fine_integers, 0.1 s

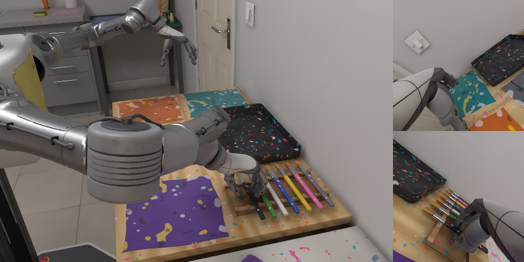R 645 -243 827, 18 -1 -98, 98 -2 18, 22, tips 15 32 134, 25 70 135, 7 70 135, -11 71 132. L 578 347 1007, 0 0 -100, -100 0 0, 104, tips 9 10 133, 25 -112 135, 7 -113 135, -11 -113 131. Base. Camera 375 -924 1427, 18 85 -49, 97 -22 -4
64522,-24306,82708,21433,21071,1853,2234,1543,3155,13414,2469,7009,13535,685,7011,13522,-1103,7051,13170,57819,34669,100693,22198,-22202,-10,10370,877,988,13310,2490,-11248,13484,651,-11252,13532,-1134,-11322,13129,0,0,0

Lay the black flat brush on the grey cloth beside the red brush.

64545,-24272,82690,21436,21069,1847,2152,1571,3117,13477,2465,6996,13531,585,6911,13522,-1100,7067,13175,57837,34679,100682,22203,-22208,-8,10370,877,987,13311,2493,-11248,13484,654,-11252,13532,-1134,-11322,13129,-17,-5,3
